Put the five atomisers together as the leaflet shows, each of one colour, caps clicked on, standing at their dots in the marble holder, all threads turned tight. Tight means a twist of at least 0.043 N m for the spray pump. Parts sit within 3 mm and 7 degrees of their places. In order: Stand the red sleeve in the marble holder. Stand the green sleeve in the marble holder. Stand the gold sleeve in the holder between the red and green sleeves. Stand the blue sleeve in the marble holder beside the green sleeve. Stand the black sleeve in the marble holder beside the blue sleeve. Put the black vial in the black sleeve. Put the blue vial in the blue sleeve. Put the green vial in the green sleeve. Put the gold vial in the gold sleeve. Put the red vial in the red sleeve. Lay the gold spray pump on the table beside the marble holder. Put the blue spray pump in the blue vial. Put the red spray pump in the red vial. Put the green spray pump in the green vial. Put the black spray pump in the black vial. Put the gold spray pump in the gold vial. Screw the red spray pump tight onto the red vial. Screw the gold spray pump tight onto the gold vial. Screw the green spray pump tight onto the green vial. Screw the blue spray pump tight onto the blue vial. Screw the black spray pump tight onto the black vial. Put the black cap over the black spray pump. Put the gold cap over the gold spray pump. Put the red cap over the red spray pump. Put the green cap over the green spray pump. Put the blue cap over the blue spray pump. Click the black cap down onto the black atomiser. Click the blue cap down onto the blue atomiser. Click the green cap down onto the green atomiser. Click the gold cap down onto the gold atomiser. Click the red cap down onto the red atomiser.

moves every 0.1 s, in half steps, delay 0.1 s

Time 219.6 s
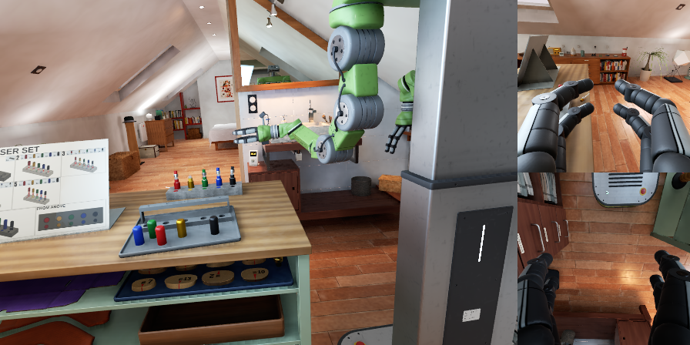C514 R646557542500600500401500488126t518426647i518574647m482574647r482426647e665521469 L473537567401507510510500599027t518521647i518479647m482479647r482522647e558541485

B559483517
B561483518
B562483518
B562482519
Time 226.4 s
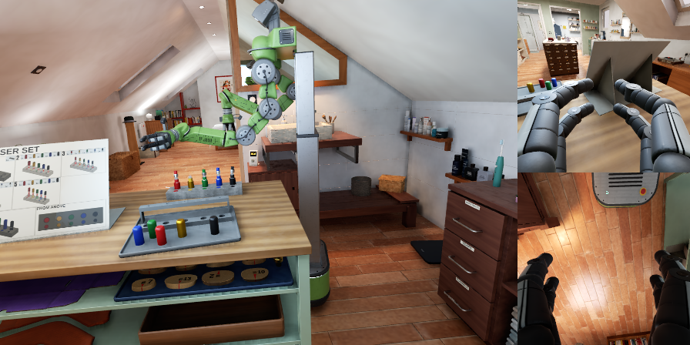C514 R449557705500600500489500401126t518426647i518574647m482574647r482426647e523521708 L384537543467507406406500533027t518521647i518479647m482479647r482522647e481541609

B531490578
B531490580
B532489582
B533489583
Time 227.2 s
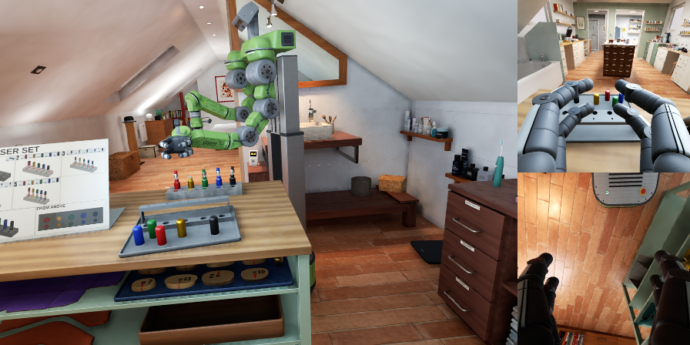C514 R405557664500600500541500409126t518426647i518574647m482574647r482426647e466521702 L432537492519507402402500481027t518521647i518479647m482479647r482522647e483541596

B531490580
B531490578
B530490576
B529490574
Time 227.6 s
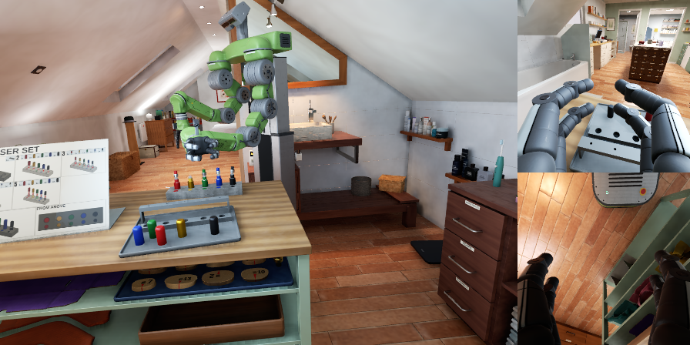C514 R395557642500600500559500419126t518426647i518574647m482574647r482426647e449521694 L457537479539507408408500461027t518521647i518479647m482479647r482522647e485541593

B527491570
B525491565
B523491560
B521492555
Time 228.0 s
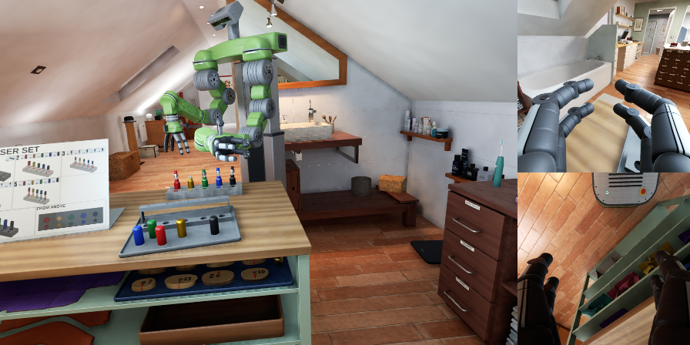C514 R390557616500600500576500435126t518426647i518574647m482574647r482426647e428521677 L487537471559507420420500440027t518521647i518479647m482479647r482522647e489542588

B519493550
B517494544
B515494538
B513495532
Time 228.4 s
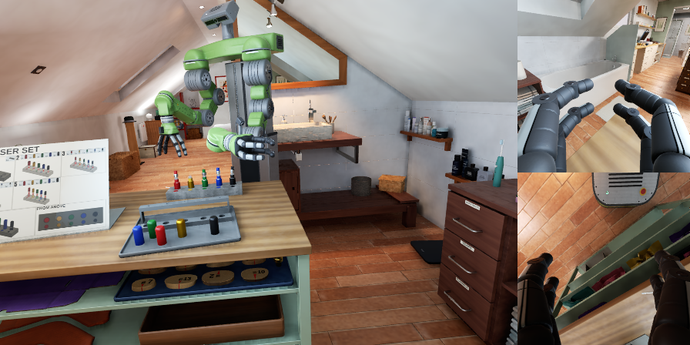C514 R389557601500600500583500445126t518426647i518574647m482574647r482426647e421521668 L504537470569507428428500431027t518521647i518479647m482479647r482522647e491542587

B510496525
B507498518
B504498512
hold
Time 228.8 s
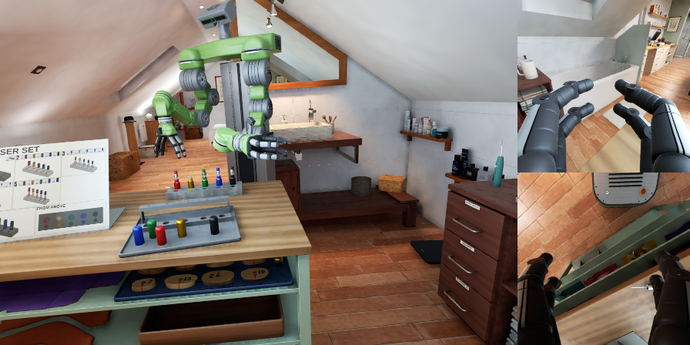C514 R390557593500600500587500451126t518426647i518574647m482574647r482426647e416521661 L513537471574507433433500426027t518521647i518479647m482479647r482522647e492542586

hold
hold
hold
hold
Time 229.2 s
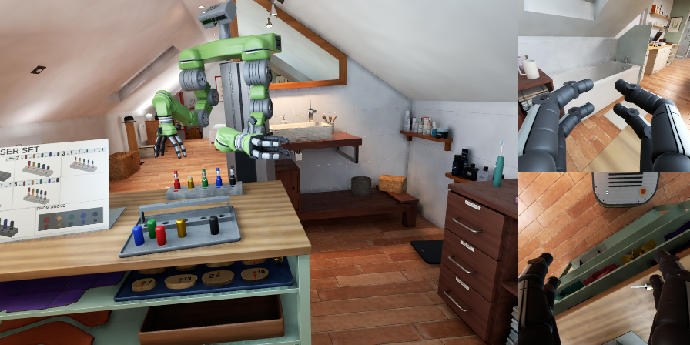C514 R390557593500600500587500451126t518426647i518574647m482574647r482426647e415521661 L514537471574507433433499426027t518521647i518479647m482479647r482522647e492541586

L486484508504500506500
L473470521506500510500
L457474535508500514500
L441486546512500518500
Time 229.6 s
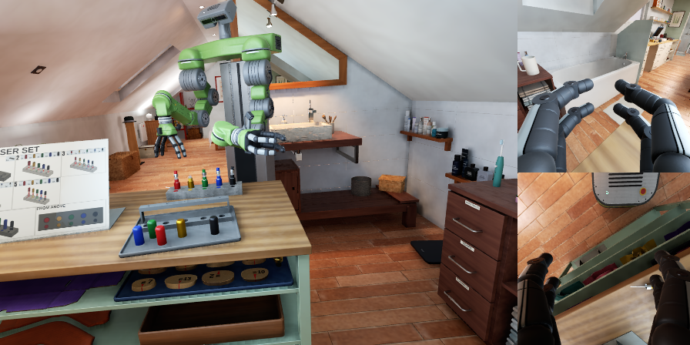C514 R390557593500600500587500451126t518426647i518574647m482574647r482426647e415521661 L510534474574513433433499426027t518521647i518479647m482479647r482522647e492538586

L427496554515502524500
L417504558517500528500
L410512564521500529500
L404516567523500533500
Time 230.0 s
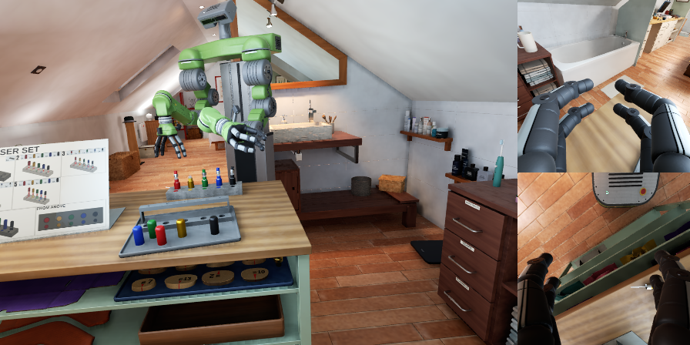C514 R390557593500600500587500451126t518426647i518574647m482574647r482426647e415521660 L493534486569533435433495426027t518521647i518479647m482479647r482522647e489535590

L402520571525498537500
L402520571527498537500
L402520569527498537500
R500498498 L402522569529496539500
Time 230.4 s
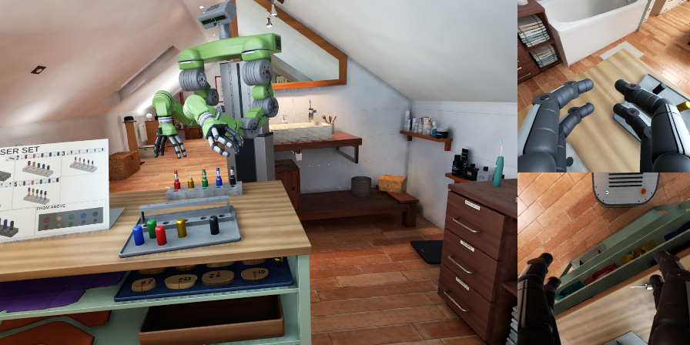C514 R390557593500600500587500451126t518426647i518574647m482574647r482426647e415521660 L472539501556561444435491425027t518521647i518479647m482479647r482522647e484531590

R492496482 L404522569529496539500
R483494464 L404522569529496539500
R475492447 L402524567531496539500
R466488437 L404526567531496539500
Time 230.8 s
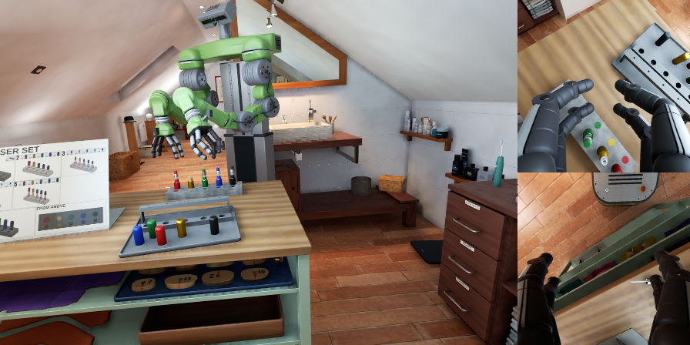C514 R387556588500600501587500451126t518426647i518574647m482574647r482426647e413521656 L450545516537584460439489421027t518521647i518479647m482479647r482522647e479523590

R452486431 L404526567531496539500
R436484432 L404526569531496537500
R416482440 L404528569529496537500
R399480451 L406532568529496535500
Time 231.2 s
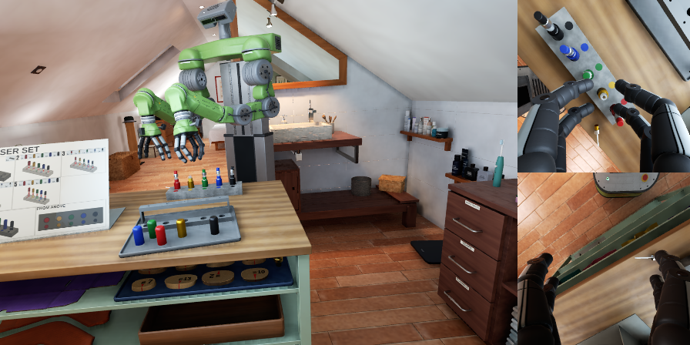C514 R372553571501600501587500451126t518426647i518574647m482574647r482426647e403517636 L425552533510598483444492417027t518521647i518479647m482479647r482522647e476515590

R391480463 L410538564529496533500
R389480473e441470448 L417544558527496529500
R397482479e445462457 L429548550523496525500
R406484482e445464465 L441552544521496523500
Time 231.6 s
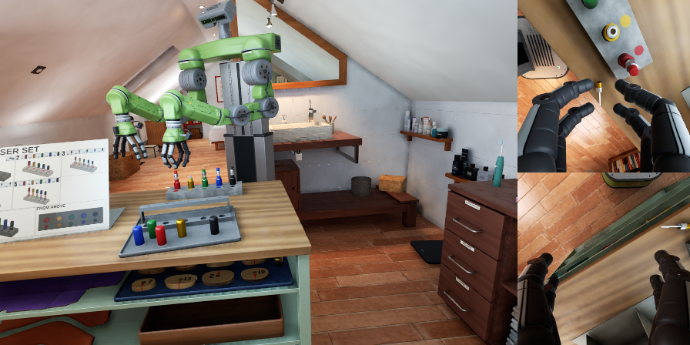C514 R349549564501600501587499451126t518426647i518574647m482574647r482426647e391509624 L407561546490599502448497415027t518521647i518479647m482479647r482522647e473517590

R418486486 L457554531517496520500
R426486488 L471556523514498518500
R436486490 L484554512510498514500
R448490491 L494546504506498510500
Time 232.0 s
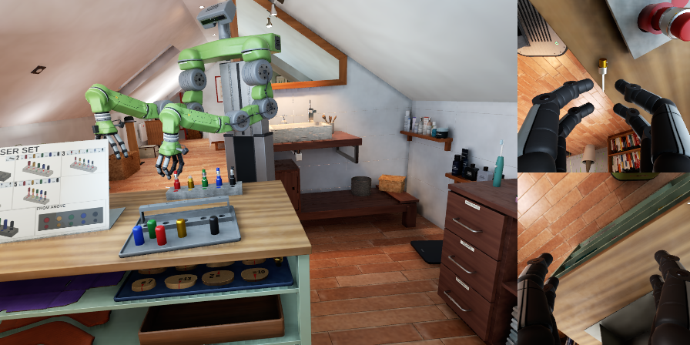C514 R334547561501600501587499451126t518426647i518574647m482574647r482426647e382505619 L399572551479597512449500414027t518521647i518479647m482479647r482522647e473522590

R472492495 L500526502
R492496500
L504500502500500500500
hold
